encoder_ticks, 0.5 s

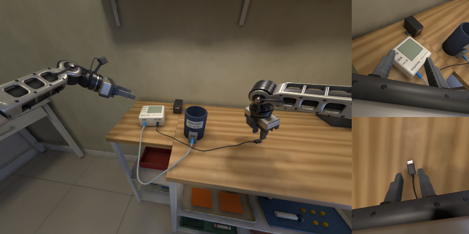R joints 109 70 -115 106 -105 94 125, 410 -434 54, 0 -39 -92, -100 0 0, 31. L joints 88 29 -79 54 -56 58 -53, 653 86 175, 31 -77 -56, -93 -37 0, 60. Torso joints 308. Base. Head -12 35. Camera 126 -18 398, 80 -16 -58, -20 -98 0
3285,2850,735,3257,854,3116,3470,31,3051,2375,1155,2664,1415,2713,1445,60,308,0,0,2048,1916,2451

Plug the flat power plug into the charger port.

3233,2851,719,3241,820,3060,3479,31,3051,2375,1155,2664,1415,2713,1445,60,308,0,0,2048,1916,2451
